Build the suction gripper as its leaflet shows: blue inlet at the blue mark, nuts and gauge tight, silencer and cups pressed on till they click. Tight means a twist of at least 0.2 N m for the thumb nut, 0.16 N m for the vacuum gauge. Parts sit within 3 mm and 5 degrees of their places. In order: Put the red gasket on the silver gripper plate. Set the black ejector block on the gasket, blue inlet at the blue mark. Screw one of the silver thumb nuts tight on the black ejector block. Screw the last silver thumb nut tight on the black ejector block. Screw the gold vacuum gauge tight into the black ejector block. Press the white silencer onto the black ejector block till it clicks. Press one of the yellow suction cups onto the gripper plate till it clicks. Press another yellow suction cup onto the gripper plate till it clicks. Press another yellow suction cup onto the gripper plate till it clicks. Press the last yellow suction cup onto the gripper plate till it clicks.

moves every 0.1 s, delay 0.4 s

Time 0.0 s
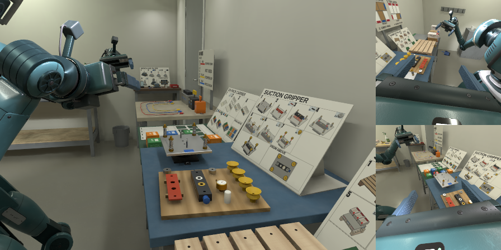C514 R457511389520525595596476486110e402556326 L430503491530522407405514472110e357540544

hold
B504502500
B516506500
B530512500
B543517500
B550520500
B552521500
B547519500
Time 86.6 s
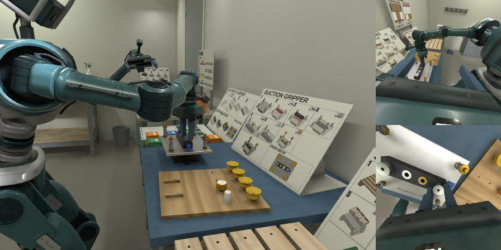C514 R499565472500600500561500421026e479519400 L449503527530522407405514472110e376540574

R501500500500558500500
R500500500500557499504
R500500500499558499500
R500500500500557500500
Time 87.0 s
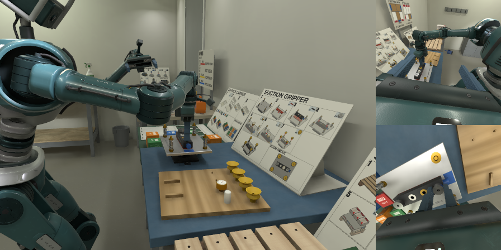C514 R499565472500600501481501402026e479520400 L449503527530522407405514472110e376540574

R500500500500557500500
R500500500500553500500
R500500500500534500500
R500500500500513500500
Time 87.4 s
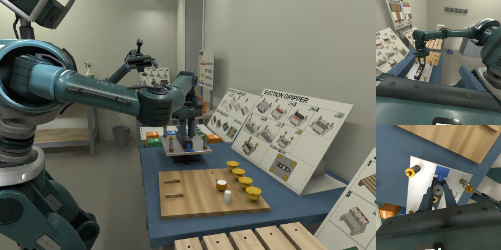C514 R499565472501600501414501449026e479522400 L449503527530522407405514472110e376540574

hold
hold
R500500500500500500514
R500500500500500500508
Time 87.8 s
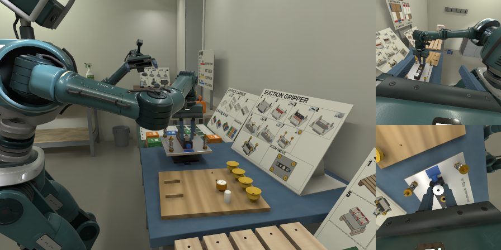C514 R499565472501600501400501498026e478524400 L449503527530522407405514472110e376540574

hold
hold
R500500500500496500500
R500500500500476500500
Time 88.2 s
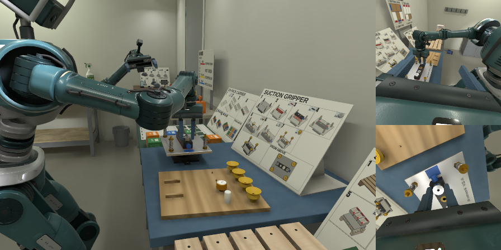C514 R499565472501600501400501498035e478524400 L449503527530522407405514472110e376540574

R500500500500454500500
R500500500500444500500
R500500500500443500500
R500500500500442500500
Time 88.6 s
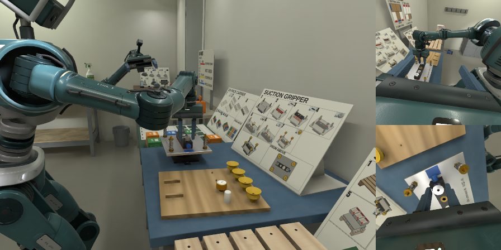C514 R499565472501600501401501484034e479523400 L449503527530522407405514472110e376540574

R500500500500441501500
R500500500500441501500
R500500500500442500500
R501500500501442500500
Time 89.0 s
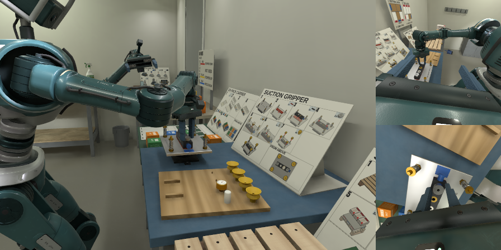C514 R499565472501600501446501416034e479521400 L449503527530522407405514472110e376540574

R500500500500442500500
R500500500500442500500
R500499500500442501500
R500499500500442501500
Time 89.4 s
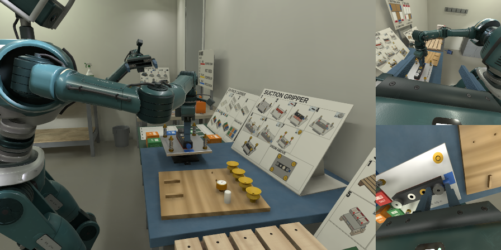C514 R499565472500600501528500404034e479519400 L449503527530522407405514472110e376540574

R500500500500442500500
R500500500501442500500
R500500500501442500500
R500500500500441500500
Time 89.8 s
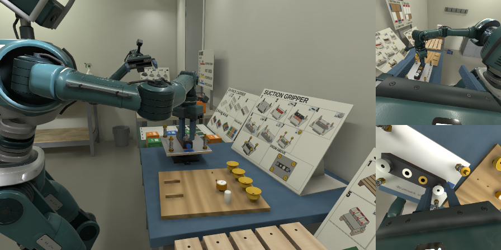C514 R499565472500600500591500458034e480518400 L449503527530522407405514472110e376540574

R500500500500442500500
R500500500500442501500
R500500500500442501500
R500500500500442500500
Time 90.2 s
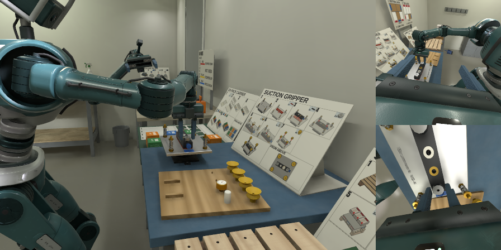C514 R499565472501600500591499542034e480516400 L449503527530522407405514472110e376540574

R500500500500446500486
R500500500500466500500
R500500500500487500500
hold
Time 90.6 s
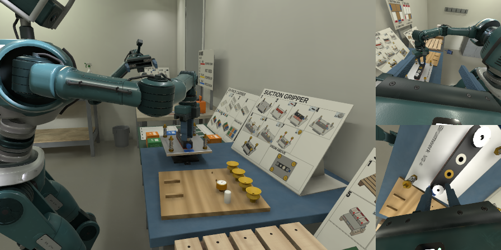C514 R499565472501600500528500596034e480515399 L449503527530522407405514472110e376540574

R500500500500504500500
R500500500500524500491
R500500500500547500500
R500500500500558500500
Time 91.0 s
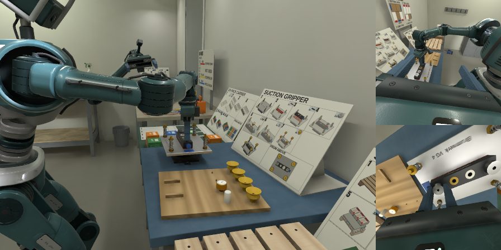C514 R499565472501600500498500600025e480515399 L449503527530522407405514472110e376540574

R500500500500559500500
R500500500500560500500e500500500
R500500500500560500500
R500500500499560500500
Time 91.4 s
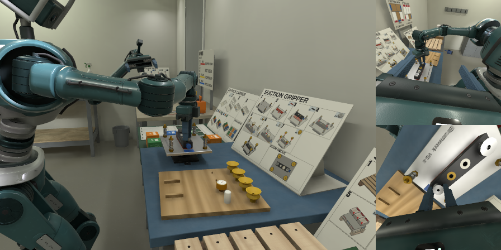C514 R499565472501600500552500586025e480516399 L449503527530522407405514472110e376540574

R500500500499560500500
R500500500500560500500
R500500500500560499500
R500500500500560499500
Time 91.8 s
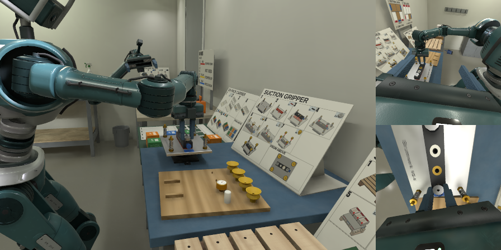C514 R499565472500600500599500515025e480516400 L449503527530522407405514472110e376540574

R500500501500560500500
R500500500500559500500
R501500500499559500500
R501500500499560500500
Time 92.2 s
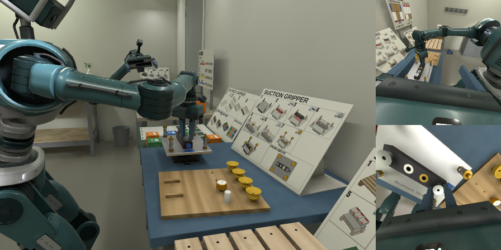C514 R499565472500600500574500433025e480518399 L449503527530522407405514472110e376540574

R500500500500560500500
R500500500500560499500
R500500500500557499504
R500500501500536500500
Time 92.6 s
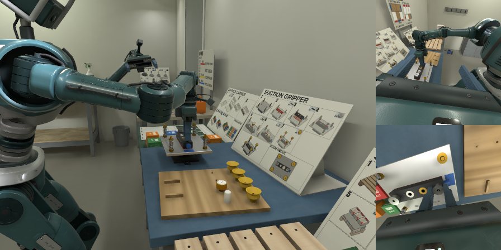C514 R499565472500600500496500400024e479520400 L449503527530522407405514472110e376540574

R500500501500514500500
R500500500500504500490
hold
hold
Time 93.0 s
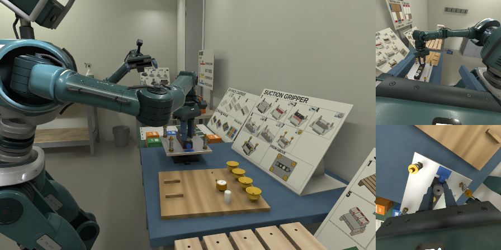C514 R499565472501600501431501428026e479522400 L449503527530522407405514472110e376540574

hold
R500500500500501500515
R500500500500501500513
hold
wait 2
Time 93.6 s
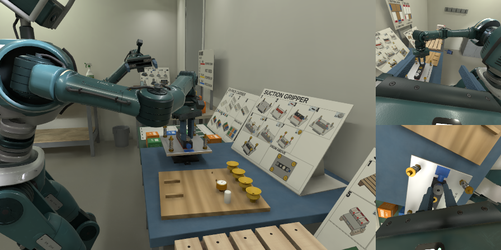C514 R499565472501600501429501430025e479522400 L449503527530522407405514472110e376540574

hold
R500496500
R500491500
R501483499500498500500
R502478496500495500500
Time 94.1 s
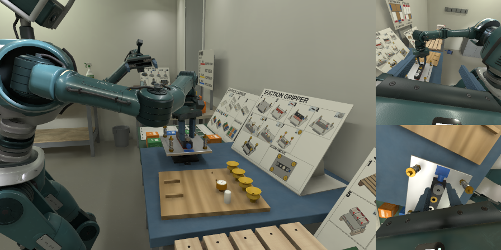C514 R499565472501600501428501430038e479522400 L449503527530522407405514472110e376540574

R507478484500484500500
R513484470500472501505e498487475
R519493457500460501500e496475463
R523502449500452501500e492477458
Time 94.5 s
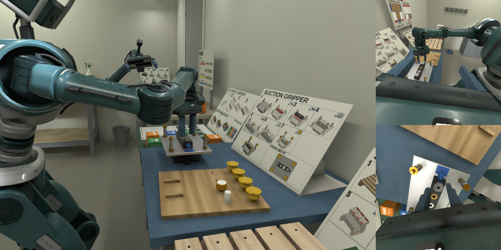C514 R499558471501600501430501428038e479519400 L449503527530522407405514472110e376540574

R524507446501449500500
R524511445501447500500
R524516445500447500500
R524518446500448500500
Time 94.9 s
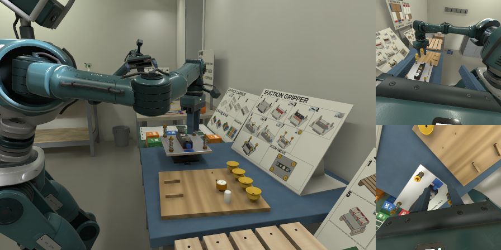C514 R507555455500600500478500402043e478511386 L449503527530522407405514472110e376540574

R522522448500450500500
R520527453500454500500
R516527462500463500500
R510521476500476499500
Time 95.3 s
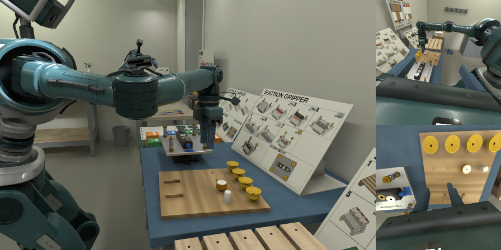C514 R519562429500600501559501419043e472511372 L449503527530522407405514472110e376540574

R505513489500488499500
R502506497499495500500
hold
hold
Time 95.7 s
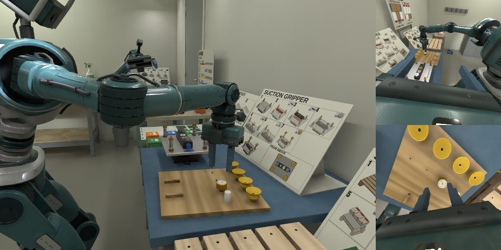C514 R525572415500600500589500454043e468513366 L449503527530522407405514472110e376540574

hold
R499504499
R499510499501500499500
R500516499
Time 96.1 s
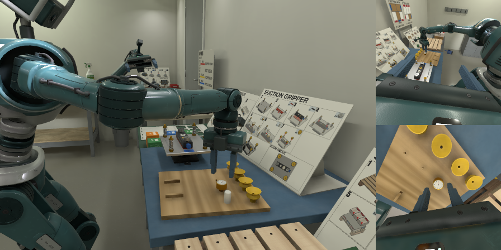C514 R525573415500600499590500456043e469514366 L449503527530522407405514472110e376540574

R500518500
R500514501
R499509500500501500500
hold
R500501500
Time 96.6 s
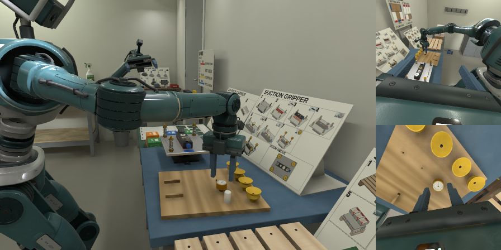C514 R525578415500600500590500456043e468516366 L449503527530522407405514472110e376540574

hold
R500500500500500500482
hold
hold
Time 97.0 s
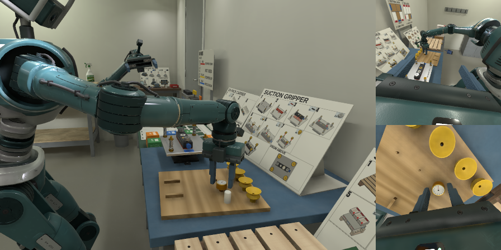C514 R525581415500600500590500455043e468517366 L449503527530522407405514472110e376540574

hold
hold
hold
R500500500500500500493
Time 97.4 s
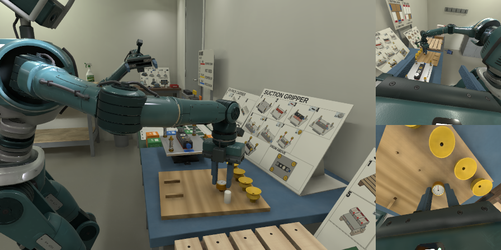C514 R525581415500600500590500455030e468517366 L449503527530522407405514472110e376540574

R500500500500500500504
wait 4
R500496500
R500491500
R500483501500499500500
R500476502500498500500
R499468505500494500500
R497462510500488500500
R493459518500476501500
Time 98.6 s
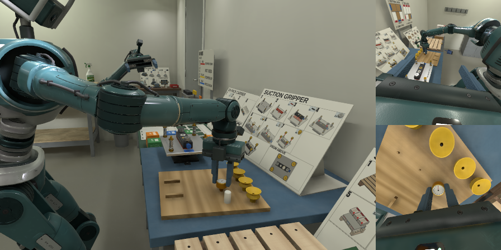C514 R525579415500600500590500456030e468515366 L449503527530522407405514472110e376540574

R489459526500466501500
R487462533500456500500
R485467538500449500500
R484474541500446501500
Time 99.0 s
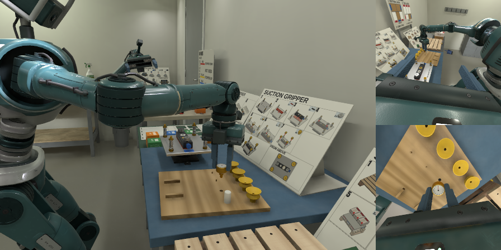C514 R523562419500600500597500474030e469511366 L449503527530522407405514472110e376540574

R484480542500445501500
R484486541501445500500
R483490540501444500500
R483494541501444500500e510494527
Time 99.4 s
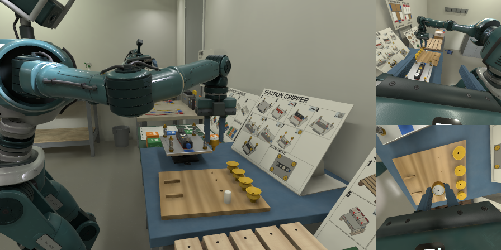C514 R518549432501600500594499535030e474508374 L449503527530522407405514472110e376540574

R484497542500444501500
R484500542500444501500
R483504541501445500500
R483510540501445500500
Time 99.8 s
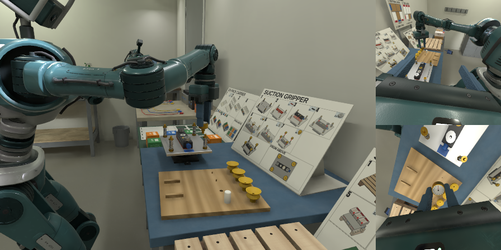C514 R510543450501600500538500593030e478506385 L449503527530522407405514472110e376540574

R484515539501447500500
R487522534501454500500
R489526528501462500500
R493523517500475500500
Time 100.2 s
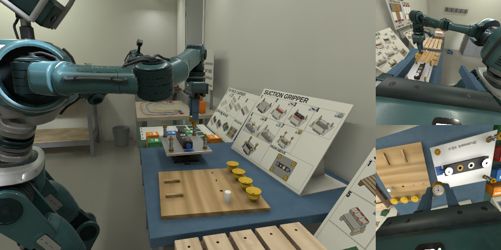C514 R503544468500600500457500590030e481506399 L449503527530522407405514472110e376540574

R496516509500487500500
R498508503500495500500
hold
R500500500
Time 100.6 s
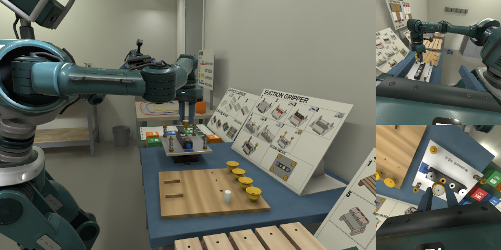C514 R497554481500600500412500548030e481510408 L449503527530522407405514472110e376540574

hold
hold
R500501500
R500503500500500499500
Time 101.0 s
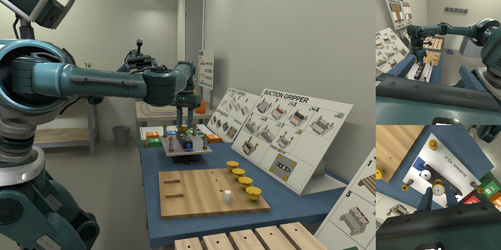C514 R496557482500600500409500541030e481511409 L449503527530522407405514472110e376540574

R501505500
R501507500
R500508500
R500508500
R500506500
R500504500500504500500
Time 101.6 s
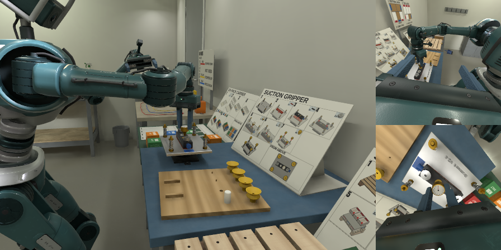C514 R497558482501600500409501541030e481512409 L449503527530522407405514472110e376540574

R500502500500524500500
R500501500500547500500
R500501500500559500500
R500501500500560500500
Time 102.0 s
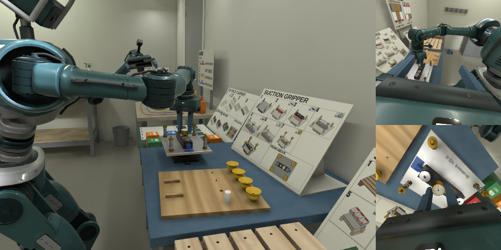C514 R497561482501600500409501542030e481513409 L449503527530522407405514472110e376540574

R500501500500561500500
R500501500500561499500
R500501500500561499500
R500501500500561500500
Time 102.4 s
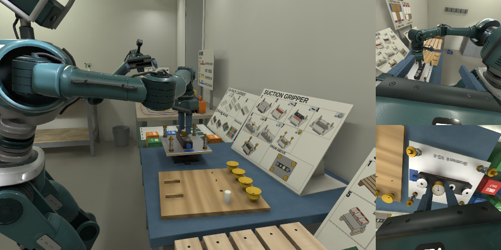C514 R497561482501600500456500590030e481514409 L449503527530522407405514472110e376540574

R500501500500560500500
R500501501500561500500
R500501501500560500500
R500501501500560500500
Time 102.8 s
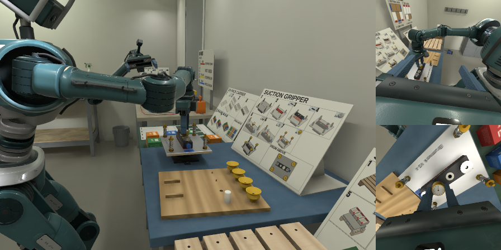C514 R497561482501600500542499591030e480516409 L449503527530522407405514472110e376540574

R500501501500561500500
R500501501500561500500
R501501501500560499500
R501501501500561499500
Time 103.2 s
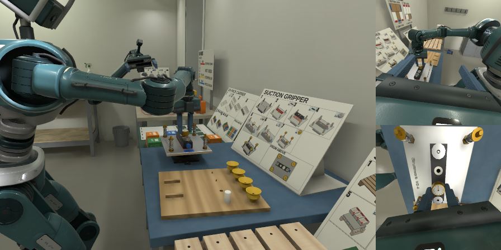C514 R497561482501600500597499525030e480517409 L449503527530522407405514472110e376540574

R501501501500560499500
R501501501500561499500
R501501501500561499500
R501501501500560500500
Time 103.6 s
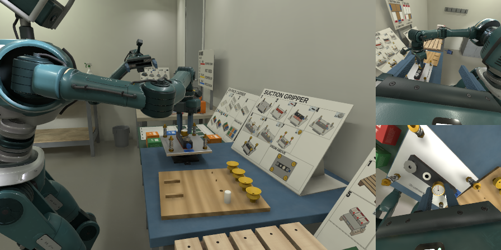C514 R496561482501600500580500440030e480519410 L449503527530522407405514472110e376540574

R501501500500561500500
R501501500500561500500e500500500
R501501500499561500500
R501501500499561500500
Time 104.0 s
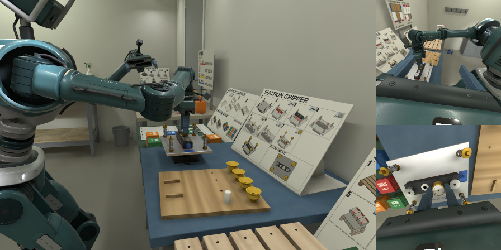C514 R496562482501600501503501400030e479521410 L449503527530522407405514472110e376540574

R501501500500560500500
R500501500500556500500e499504501
R500501500499535500500
R500501500500513500500
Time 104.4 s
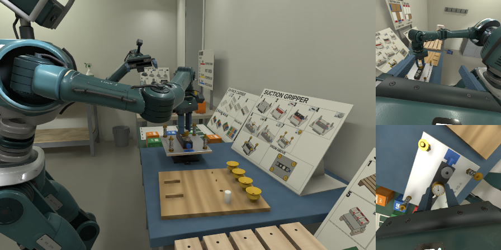C514 R497562482501600501424501435030e479522410 L449503527530522407405514472110e376540574

R500501500500503500500
hold
hold
R500501500500499500514
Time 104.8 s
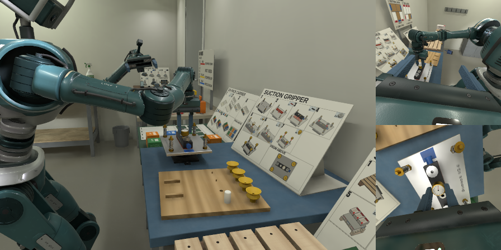C514 R497562482501600500400501494030e479524411 L449503527530522407405514472110e376540574

R500501500500499500509
hold
hold
R500500500500496500500
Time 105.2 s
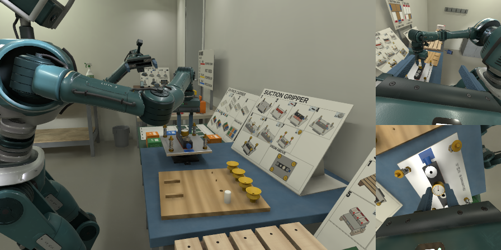C514 R497562482501600501400501495030e479524411 L449503527530522407405514472110e376540574

R500499500500476500500
R501499500500453500500
R500499500500442500500
R500500500500439500500
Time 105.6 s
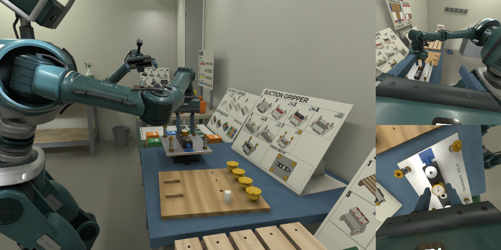C514 R497562482501600500400501494039e479524411 L449503527530522407405514472110e376540574

R500500500500439500500
R500500500500440500500
R500500500500440500500
R500500500500440500500
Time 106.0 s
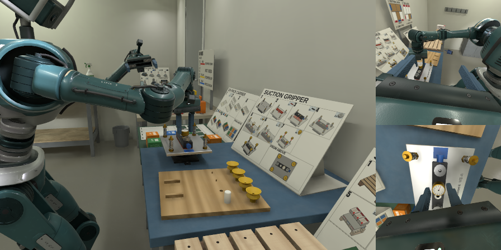C514 R497562482501600500426501433039e479521410 L449503527530522407405514472110e376540574

R500500500500440500500
R500500500500439500500
R500500500500440500500
R500499500500440500500
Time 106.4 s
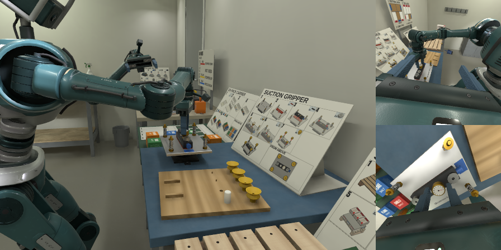C514 R497562482501600500505500400039e480519410 L449503527530522407405514472110e376540574

R500499500500440500500
R500500500500439501500
R500500500500440501500
R500500500500440500500
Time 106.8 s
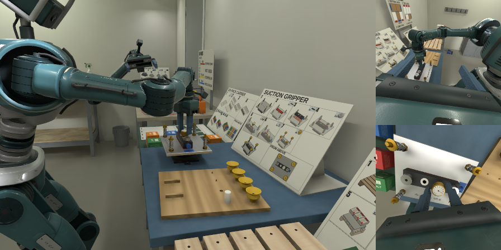C514 R497562482501600500581499442039e480517409 L449503527530522407405514472110e376540574

R500500500500439500500
R500500500500439500500
R500500500500440500500
R500500500500440500500
